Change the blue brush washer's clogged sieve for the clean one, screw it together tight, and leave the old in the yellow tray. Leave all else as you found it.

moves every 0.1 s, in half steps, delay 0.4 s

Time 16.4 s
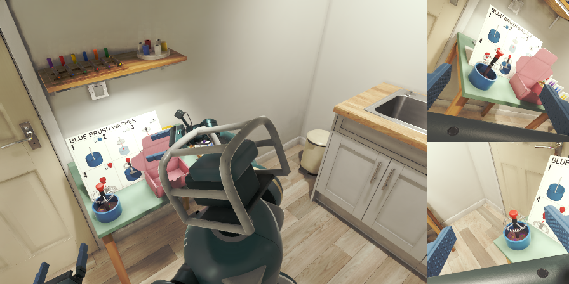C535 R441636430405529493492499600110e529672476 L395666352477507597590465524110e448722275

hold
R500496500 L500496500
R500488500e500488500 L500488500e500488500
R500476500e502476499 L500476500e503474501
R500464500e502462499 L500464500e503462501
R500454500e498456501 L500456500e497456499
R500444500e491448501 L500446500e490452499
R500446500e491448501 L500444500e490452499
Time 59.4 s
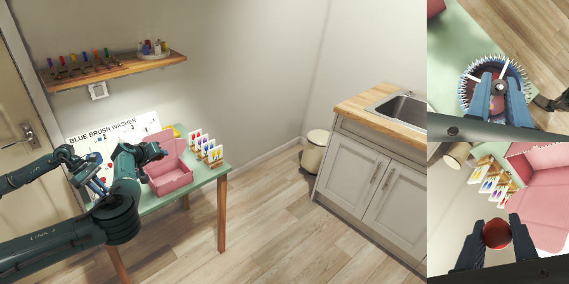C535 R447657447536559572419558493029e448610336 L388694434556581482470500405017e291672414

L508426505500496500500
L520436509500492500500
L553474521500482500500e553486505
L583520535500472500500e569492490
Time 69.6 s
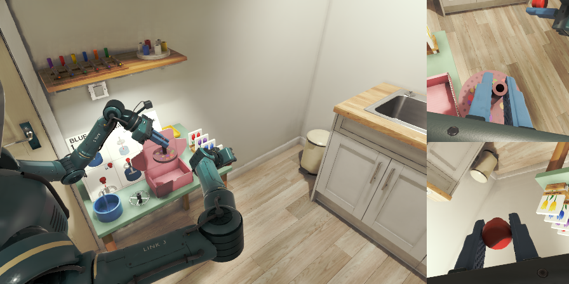C535 R518657437544559568419558502029e507610326 L461641445573568506509500400015e371659430

B521477492
B516481493
B512486495
B508491497
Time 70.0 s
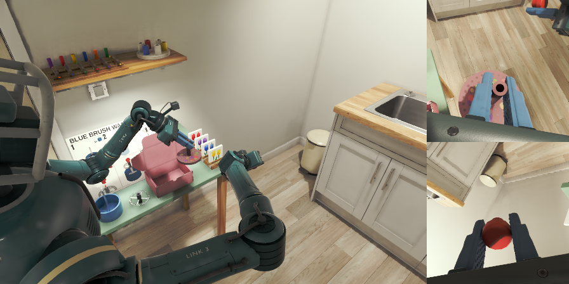C535 R539657432546559566419558504029e524610322 L483641442573568504506500400015e392659430

B504496499
B503498500
B505497502
B509495504
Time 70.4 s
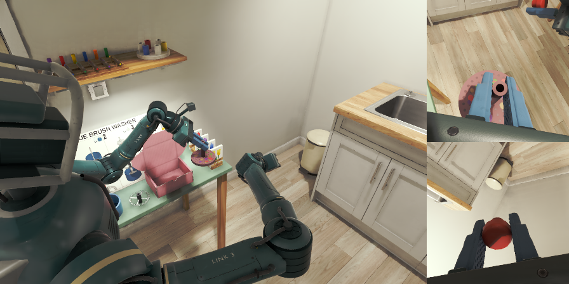C535 R549657429547559566419558505029e532610320 L493641440573568503504500400015e402659429

B514493506
B519490507
B523488509
B527486511
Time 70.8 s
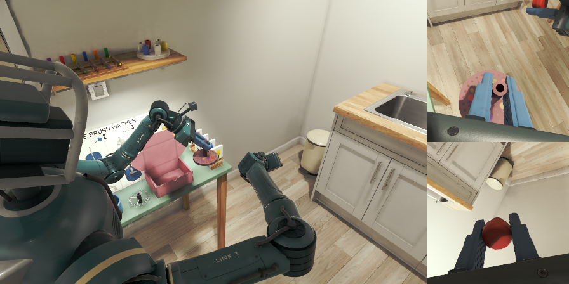C535 R550657431547559566419558505029e535610321 L494641441573568503505500400015e404659430

B531484513
B535482515
B539480517
B542479518
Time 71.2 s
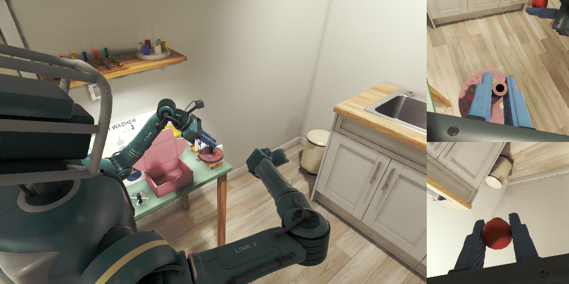C535 R557657437545559567419558503029e544610327 L501641446573568505507500400015e411659433

B546477519
B549476520
B552474522
B555472523
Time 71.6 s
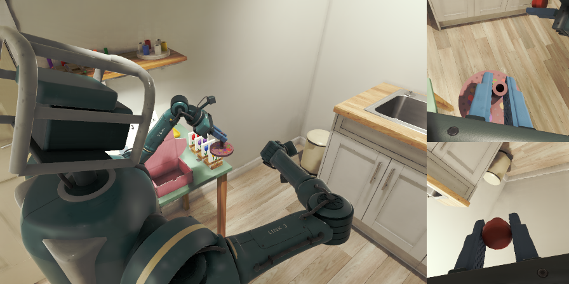C535 R569657450542559569419558499029e561610339 L512641456573568509512500401015e422659438

B558470524
B561470525
B563469526
B565468527
